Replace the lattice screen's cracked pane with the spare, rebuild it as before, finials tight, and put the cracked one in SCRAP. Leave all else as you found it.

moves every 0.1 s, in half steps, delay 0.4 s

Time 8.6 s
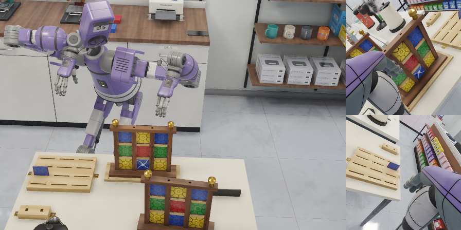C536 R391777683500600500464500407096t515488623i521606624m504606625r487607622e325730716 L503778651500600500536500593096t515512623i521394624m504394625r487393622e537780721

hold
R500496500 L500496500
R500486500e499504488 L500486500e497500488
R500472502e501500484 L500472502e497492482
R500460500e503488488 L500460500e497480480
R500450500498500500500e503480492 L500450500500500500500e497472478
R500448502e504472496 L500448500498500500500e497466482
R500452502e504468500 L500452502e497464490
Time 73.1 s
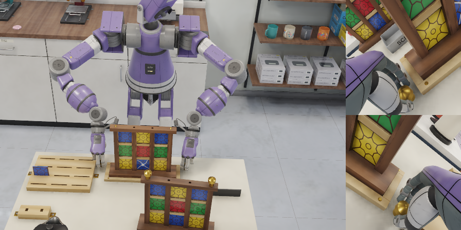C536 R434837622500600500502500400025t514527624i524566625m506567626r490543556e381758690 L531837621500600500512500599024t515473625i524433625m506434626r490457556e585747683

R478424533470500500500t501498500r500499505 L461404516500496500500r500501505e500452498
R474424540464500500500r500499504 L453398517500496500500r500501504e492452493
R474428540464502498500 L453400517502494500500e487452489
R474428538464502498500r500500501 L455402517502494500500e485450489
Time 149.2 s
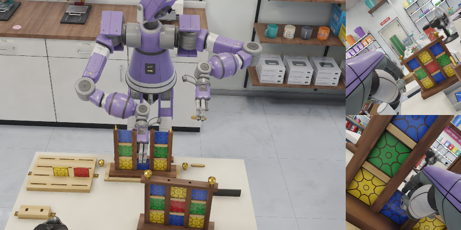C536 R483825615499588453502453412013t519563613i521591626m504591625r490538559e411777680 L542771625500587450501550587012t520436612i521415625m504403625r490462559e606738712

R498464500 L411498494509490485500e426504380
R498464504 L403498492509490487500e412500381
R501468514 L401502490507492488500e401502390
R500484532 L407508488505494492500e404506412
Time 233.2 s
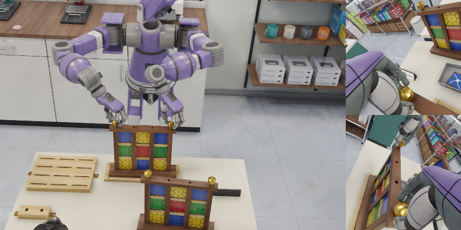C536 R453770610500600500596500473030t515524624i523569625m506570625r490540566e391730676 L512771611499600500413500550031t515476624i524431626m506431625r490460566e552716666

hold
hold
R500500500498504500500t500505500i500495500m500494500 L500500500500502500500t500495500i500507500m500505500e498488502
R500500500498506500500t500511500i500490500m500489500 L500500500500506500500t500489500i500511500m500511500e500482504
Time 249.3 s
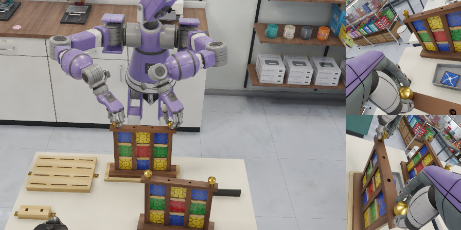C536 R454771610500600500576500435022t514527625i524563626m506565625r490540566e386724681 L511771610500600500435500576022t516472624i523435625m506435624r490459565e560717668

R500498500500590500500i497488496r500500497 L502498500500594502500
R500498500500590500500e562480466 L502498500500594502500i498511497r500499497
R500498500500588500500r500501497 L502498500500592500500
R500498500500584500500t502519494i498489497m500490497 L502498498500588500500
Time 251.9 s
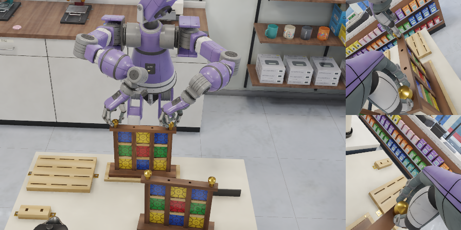C536 R454771610500600500409500459021t515528624i524563626m506564625r490543556e418714667 L512771610500600500598500518021t515471624i524435625m506435625r490457556e574731673

R498502502500412500500 L500502502500414500500
R498498502500412500500t500499500i500503500r500498504 L498498502500412500500t500501500m500500499
R500500500500412500500r500497506 L496498502500410500500i500499500m500501500r500500501
R500502500502412500500r500497507e432512536 L498500500500410502500t500501500r500501505e488462497
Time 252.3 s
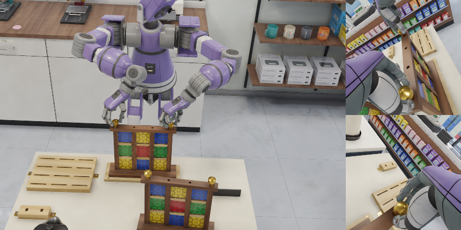C536 R454770610500600500416500446026t515526625i524566626m506567626r490543556e414713668 L512771610500600500595500532026t516473624i524432626m507432625r490458556e577729675

R500500500502408498500r500499506 L500498498498406502500t499501500m500499501r500501505
R500498500500406498500 L500498498498406500500r500501505
R498502500500408498500 L498500498500406500500r500501505
R498502498500412498500m501500500r500500501e477522513 L498500498500410500500e438482464
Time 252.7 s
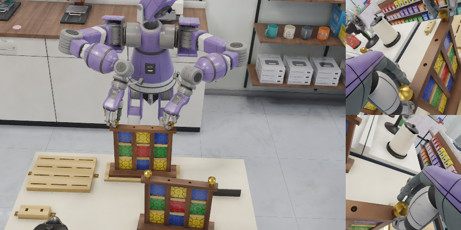C536 R454770611499600500467499406032t515523625i524570626m506570625r490541559e398714675 L512771611501600501555499583029t516475624i524430626m507431624r490458556e582722680

R500500498500426498500 L500500500500426500500i500501500
R500498498500460498500r500500501 L500498500500460500500r500500502
Ri499500500 Lr500500501
L502500502
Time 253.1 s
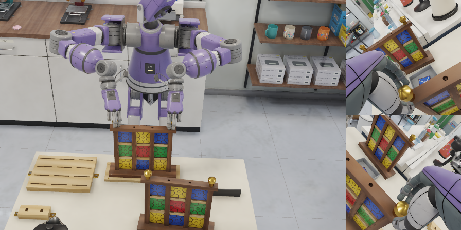C536 R454770611499600500536500407032t515523625i524570626m506570626r490540565e387718681 L512771611500600500488500599031t515476624i524430626m507430625r490459563e574717675

hold
hold
hold
R500502500
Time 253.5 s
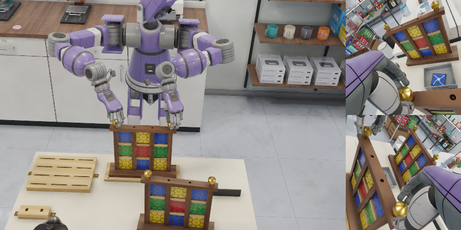C536 R454770610500600500566500425031t515523625i524570626m507570625r490540566e385721682 L512771610500600499455501589030t515476624i524431626m507430625r490460566e566715671

R500504500
hold
R500500500
hold
Rt500503500i500497500m500498500 Lt500499500i500503500m499502500
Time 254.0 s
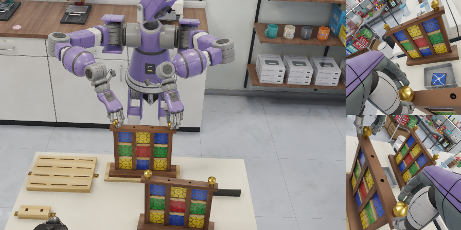C536 R454770610500600500565500424032t515523625i523570626m507570625r490540566e385721682 L512771611500600500455500589030t515476624i524431626m507430625r490460566e566715671

R500500500500502500500t500508500i500492500m500492500 Lt500494500i500508500m499507500
R500500500500506500500m500494500 L500500500502504500500t500489500i500506500m500511500
R500500500500506500500t501513497i500493498m499494498r500500499 L500500500502508500500i500506500m500505500
R500500500500506500500t503526490i498488495m499490494r500500497 L500502500500508500500t500497499i499505499m500502499
R500500500500508500500t505538482i497482492m499483491 L500502500500506500500t501482494i498512496m499508495r500500498
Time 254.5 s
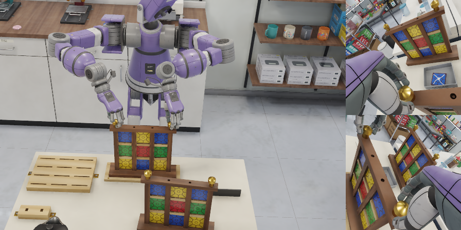C536 R454771610500600500565500424029t515525625i523568626m507569626r490540566e385721682 L512771611500600500455500589028t515475624i524432626m506431625r490460566e566715671

R500498498500508500500m499484492r500500497 L500502500500508500500t503469487i497519493m499515492r500500497
R500498498500518500500t505537483i497481493m499483492r500500497 L500500500500520500500t504463482i496521491m499518491r500500497
R500498500500534500500 L500500500500534500500t504464483m500517492r500500497
R500498500500542502500m500482492r500500497 L500500500500540500500t504463483i496523491m500518492r500500497
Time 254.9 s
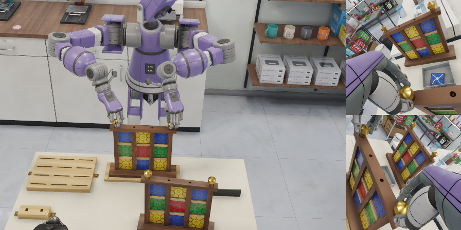C536 R454771611500600500561500421020t514529624i524564625m506564625r490540564e385721682 L512771611500600500460500591022t515472625i524435626m506436626r490460566e567715672

R500498500500542502500 L500500500500542500500r500500497e529502518
R500498500498542500500r500501497 L500500500500542500500t502463483r500500497
R500498498498544500500 L500500500500542500500
R500498500500544500500e521482489 L500500500500542500500r500499497
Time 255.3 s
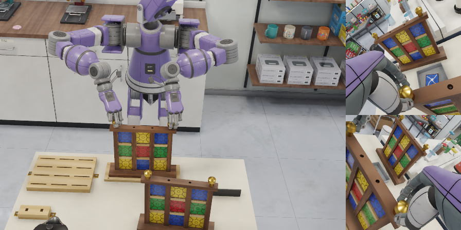C536 R454771611500600500546500411019t514530624i523564625m505564624r490540561e386720682 L512771611500600500477500597019t516470624i523435626m506438625r490460562e571716673

R500498500500544500500r500501498 L500500500500544500500
R500498498500542500500 L500500500500542500500
R500498500500542500500 L500500502500542500500t501463483r500499499
R498498500500544500500 L500500502500544500500
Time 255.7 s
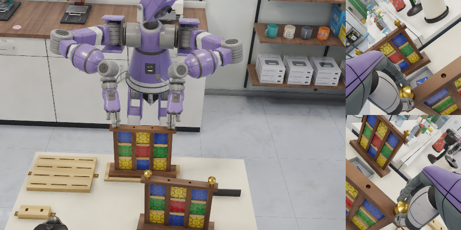C536 R454771611500600500515500401019t514530624i523564625m507565625r490541558e388717680 L512771610500600500509500600019t517471624i523436626m505438625r490460558e577718677

R498498500500544500500t509537483r500501500e533486484 L500500500500544500500
R498498500500542500500 L500500500500542500500
R498498500500542500500 L500500502500542500500t498463483m500516493r500499500
R498498500500534500500t512537482 L500500502500534500500e500506498
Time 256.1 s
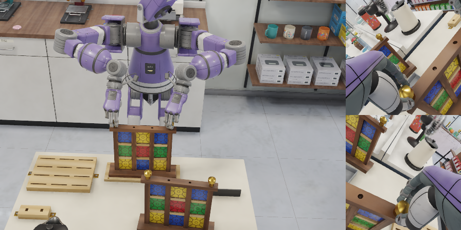C536 R454771611500600500483500402019t511530624i523564625m507565625r490542556e394714677 L512771610500600500541500591019t517471624i523435626m505438625r490458556e581720679

R498498500502524500500 L500500502500524500500
R498498500502516500500 L498500502500518500500
R498498500500514502500 L500500502500514500500t496463483
R498498502500516502500t514538482 L500500502500514500500
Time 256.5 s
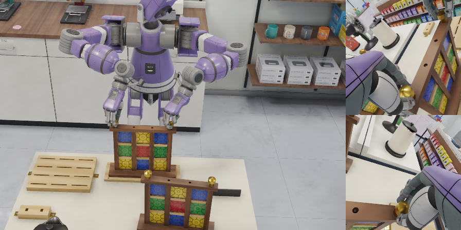C536 R454771610500600499454499411019t509530624i523563625m507565625r490543556e401713674 L512771610500600500566500575018t519470624i522435626m505439625r490457556e582723680

R500500500500498500500 L500500500500498500500t495464483
Rt516538482m498481491
Lt494464483m500515492
hold
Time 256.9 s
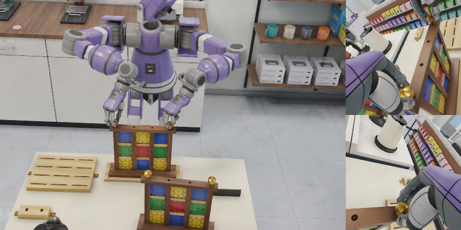C536 R454771610499600499443499418019t509530624i523562625m507565625r490543556e404713672 L512771610500600500575500566018t519470624i522435626m505439625r490457556e582724679

hold
hold
Lt493464483
Rt516538481 L500500502500504500500
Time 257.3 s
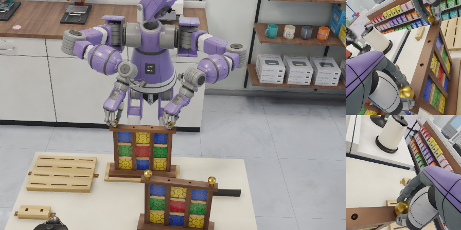C536 R454771610500600499445499416019t510530624i523563625m506564625r490543556e404713672 L512771610499600500573501568018t518470624i522435626m505439625r490457556e582724679

L500500502500514500500
L500500504500526500500
L500500504500530500500
L500500502502530498500
Rt517538481 L500500502502524498500t492464483
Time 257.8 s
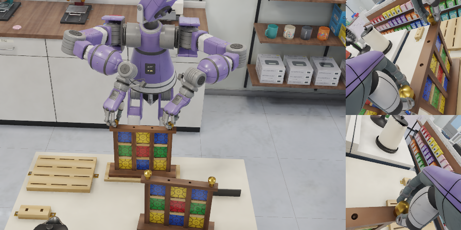C536 R454771610500600500445499416019t511530624i523563625m506564625r490543556e404713672 L512771610500600500575501567018t518470624i522435626m505439625r490457556e582724679

R500500500500500500500 L500500500500498500500
hold
hold
Lt492464482
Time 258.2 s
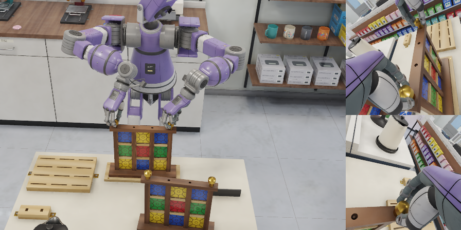C536 R454771610500600500446499416019t511530624i523563625m506564625r490543556e404713672 L512771610500600500586500551018t518470624i522435626m505439625r490457556e580727678

hold
hold
R500500500500498500500t515535484i497482493m500484493 L500500502500500500500t496467485i499523491m500515493
R500500500500496500500t508517495i499492497m500493497 L500500500500498500500t495485495i500510497m500507497
R500500500500496500500t499500500i500501500m499500500 L500500500500496500500t500501500i499500500m501500500
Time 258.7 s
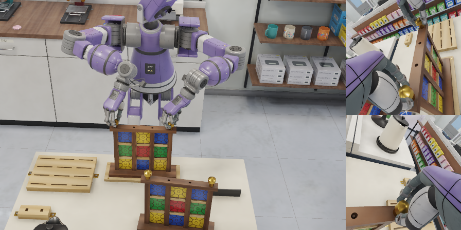C536 R454771610500600500446499416019t512530624i523563625m506564625r490543556e404713672 L512771610500600500584500554019t516470624i522435626m505438625r490457556e581727678

R500496498500496500500t500499500m500501500 L500496500500496500500t500501500i497498500m501499500
R500482498t500499500i499501500m500501500 L500480500500498500500t500501500i498497500m500498500
R500462502t501499500i500502500m500502500 L500462504500498500500t499501500i499498500m500498500
R493448514500498500500t500498499i500504500m500504500 L507448514500496500500t500503500i499496500m500497500
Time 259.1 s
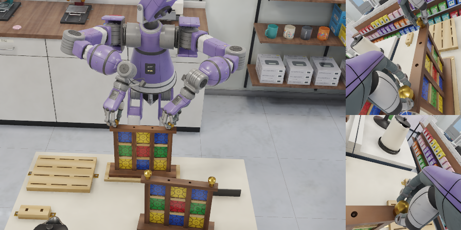C536 R454771611500600499449499414020t513529624i524564625m506565625r490543556e403713672 L512771610500600500583500556019t516471624i525436626m504438625r490457556e581727678

R482446529500494500500t502493500i500507500m500507500r500498504 L518446527500490500500t499507500i500494500m500492500r500502504
R467462550500490500500t502494500i500505500m501505500r500497506e450480537 L531462548500482500500t499505500i501496499m501493500r500501505e541474542
R456480569502486500500r500498507e433488548 L542480567500474500500r500501505
R449490581502484500500t501499500r500499506e422498559 L549490579502470500500i501500500r500501505
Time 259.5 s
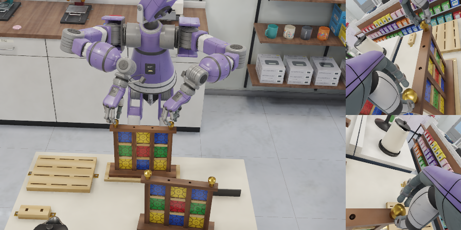C536 R454765611500600499450499413025t512527624i523566625m505567625r490543556e402711673 L512765611500600500582500558025t516473624i522432626m505435625r490457556e581725679

R449488583500484500500t501500500r500500504 L551490583502470500500i501500500r500501505
R447492583502484500500 L551492585502468500500r500501504
R449492577502484500500 L549490579500470500500
R462494561502486500500 L540494562502476500500
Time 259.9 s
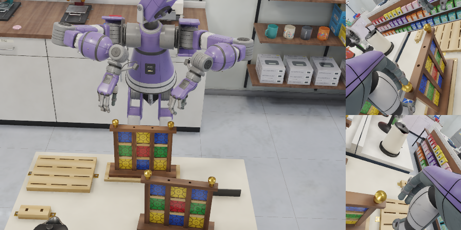C536 R446758623500600500458499409036t514521624i523572625m506573625r490540563e392708681 L520758623500600499571501570036t515479624i523427625m506428625r490458561e590720688

R476496540502492500500 L527496540502484500500
R487500519 L513498517
hold
R500500498
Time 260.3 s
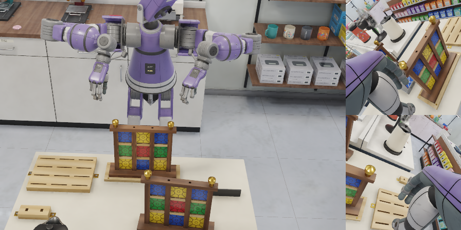C536 R435756641500600499469499405036t515521624i523572625m506573625r490540566e375710696 L531756640500600499554501584036t515479624i524428625m506428625r490460566e602721705

L500500500
hold
hold
hold
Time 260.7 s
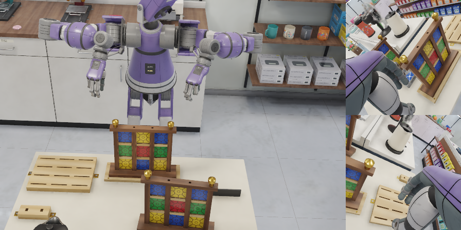C536 R433756645500600500471500404036t515521624i523572625m506573625r490540566e371712702 L533756644500600500549500587036t515479624i524428625m506428625r490460566e604722710

hold
hold
hold
hold
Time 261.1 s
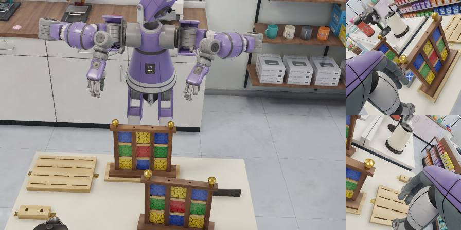C536 R433756644500600500471500404036t515521624i523572625m506573625r490540566e371712701 L533756644500600500549500587036t515479624i524428625m506428625r490460566e604722710

hold
hold
hold
hold
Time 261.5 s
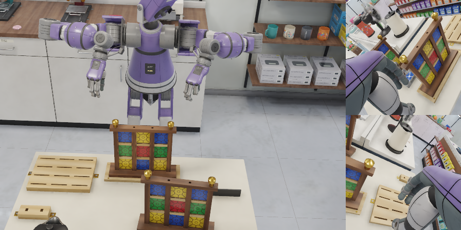C536 R433756644500600500471500404036t515521624i523572625m506573625r490540566e371712701 L533756644500600500549500587036t515479624i524428625m506428625r490460566e604722710

hold
hold
hold
hold
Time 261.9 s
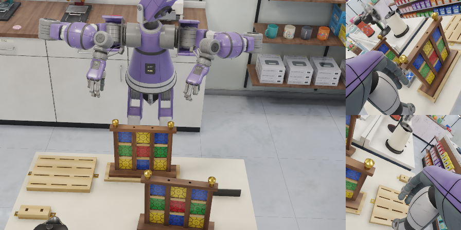C536 R433756644500600500471500404036t515521624i523572625m506573625r490540566e371712701 L533756644500600500549500587036t515479624i524428625m506428625r490460566e604722710

done
